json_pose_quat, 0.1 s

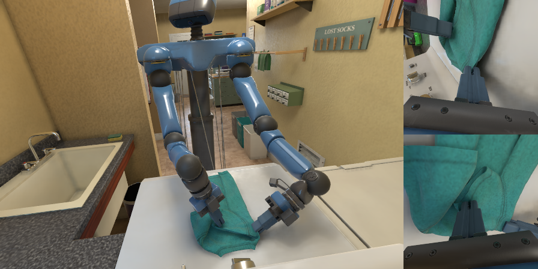R 670 -33 967, 8 35 -93, -43 86 28, 3. L 718 80 967, 9 -82 -57, 1 57 -82, 3. Base. Camera 1113 -103 1478, -91 7 -40, 11 99 -7
{"right": {"position": [0.670, -0.033, 0.967], "rotation": [0.079, -0.208, 0.961, 0.163], "gripper": 0.003}, "left": {"position": [0.718, 0.080, 0.967], "rotation": [0.044, -0.016, 0.886, -0.462], "gripper": 0.003}, "base": [0.000, 0.000, 0.000]}

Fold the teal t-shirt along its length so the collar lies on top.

{"right": {"position": [0.675, -0.050, 0.970], "rotation": [0.078, -0.207, 0.962, 0.162], "gripper": 0.007}, "left": {"position": [0.717, 0.080, 0.967], "gripper": 0.000}}
